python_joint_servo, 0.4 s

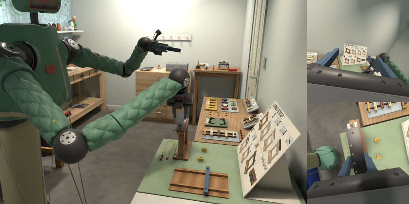R joints 58 29 -50 97 -104 95 -34, 813 -46 198, 0 40 -92, 100 0 0, 38. L joints 42 62 -28 135 38 -43 -128, 719 244 476, 87 -49 -7, -47 -87 16, 110. Torso joints 761. Base. Camera 961 -1216 597, -22 94 -27, 97 23 1
right.servo_j([1.007, 0.503, -0.871, 1.699, -1.807, 1.651, -0.595])
right.gripper.move(0.038)
left.servo_j([0.739, 1.091, -0.489, 2.354, 0.659, -0.744, -2.236])
left.gripper.move(0.110)
torso.move(0.761)
base.move(0.000, 0.000, 0.000)

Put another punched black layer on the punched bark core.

right.servo_j([1.005, 0.448, -0.899, 1.681, -1.845, 1.629, -0.567])
right.gripper.move(0.028)
left.servo_j([0.742, 1.088, -0.490, 2.355, 0.658, -0.747, -2.236])
